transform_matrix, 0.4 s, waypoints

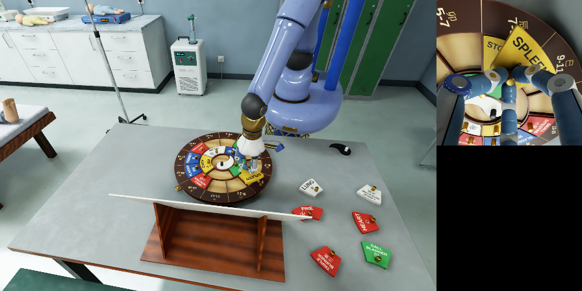R 467 -53 77, -2 0 -100, 91 -41 -2, 7, tips 0 -10 146, 11 6 146, -10 6 146. Base. Camera 1010 92 659, -68 -33 -65, -41 91 -3
matrix: 0.408 0.913 -0.019 0.467 0.913 -0.408 -0.002 -0.053 -0.010 -0.016 -1.000 0.077; gripper: 0.007; thumb: 0.000 -0.010 0.146; index: 0.011 0.006 0.146; middle: -0.010 0.006 0.146
base: 0.000 0.000 0.000

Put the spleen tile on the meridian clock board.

matrix: 0.494 0.869 -0.005 0.499 0.869 -0.494 -0.008 -0.097 -0.009 0.000 -1.000 0.064; gripper: 0.000; thumb: 0.000 -0.002 0.142; index: 0.001 0.001 0.141; middle: -0.001 0.000 0.141
